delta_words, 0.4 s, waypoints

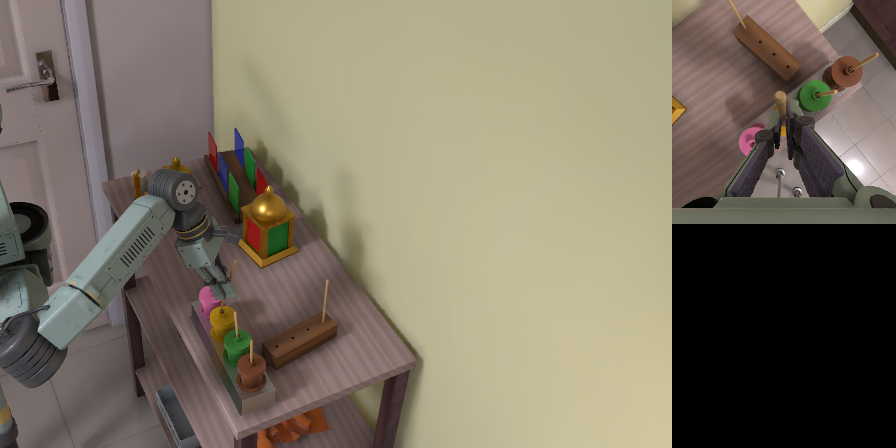R -127 1115 1112, 37 93 -6, -17 1 -99, 5. Base. Camera 1288, 5 64 76, 100 -8 0

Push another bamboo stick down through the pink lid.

R down 35 tipaway 0 close 5 B500500500
